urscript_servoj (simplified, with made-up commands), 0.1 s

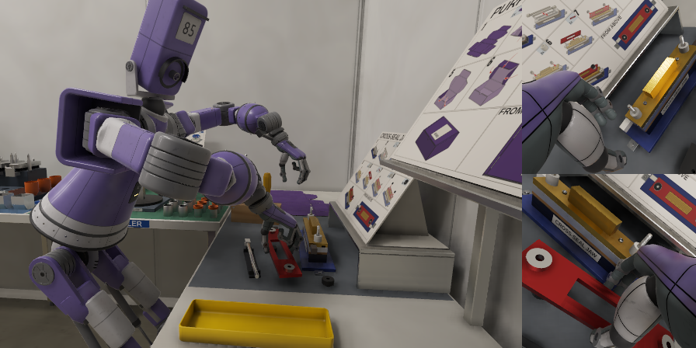R joints 110 47 -103 124 38 -61 79, 473 -76 48, -3 8 -100, 96 26 -1, 51, tips 15 13 124, 23 79 125, 6 79 126, -10 43 56. L joints 148 64 -119 118 80 -50 35, 512 201 192, 0 0 -100, -91 42 0, 42, tips 15 -18 124, 24 -75 125, 7 -75 125, -10 -40 66. Torso joints 394. Base. Camera 469 -887 382, -6 99 -16, 100 7 2
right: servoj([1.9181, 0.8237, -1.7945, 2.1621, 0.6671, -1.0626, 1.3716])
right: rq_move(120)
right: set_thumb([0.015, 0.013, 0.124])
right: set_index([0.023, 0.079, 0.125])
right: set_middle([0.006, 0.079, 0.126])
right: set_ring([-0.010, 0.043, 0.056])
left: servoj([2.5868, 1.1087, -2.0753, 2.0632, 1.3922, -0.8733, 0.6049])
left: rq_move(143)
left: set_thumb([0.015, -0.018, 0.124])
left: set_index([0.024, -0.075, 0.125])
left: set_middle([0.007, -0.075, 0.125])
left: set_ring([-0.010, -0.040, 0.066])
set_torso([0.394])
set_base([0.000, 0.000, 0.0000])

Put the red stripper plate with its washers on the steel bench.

right: servoj([1.9241, 0.8255, -1.8087, 2.1620, 0.6590, -1.0539, 1.3807])
right: rq_move(160)
right: set_thumb([0.016, 0.033, 0.121])
right: set_index([0.023, 0.069, 0.124])
right: set_middle([0.006, 0.068, 0.123])
right: set_ring([-0.010, 0.042, 0.057])
left: servoj([2.5861, 1.1086, -2.0759, 2.0635, 1.3908, -0.8728, 0.6056])
left: set_ring([-0.010, -0.041, 0.066])
set_base([0.000, 0.000, -0.0002])
